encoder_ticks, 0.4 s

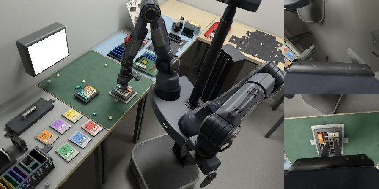R joints -22 25 -47 138 -3 16 38, 279 -286 63, 0 -1 -100, 83 55 0, 14. L joints 16 -5 -3 92 -19 87 -19, 326 412 357, 0 0 -100, 0 100 0, 110. Torso joints 549. Base. Camera 707 623 1054, -37 -60 -71, -90 42 11
1798,2337,1513,3622,2019,2229,2479,14,2230,1991,2010,3092,1830,3034,1828,110,549,0,0,2048

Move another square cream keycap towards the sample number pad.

1885,2332,1527,3529,1928,2204,2344,30,2230,1991,2010,3092,1830,3033,1828,110,550,0,0,2048
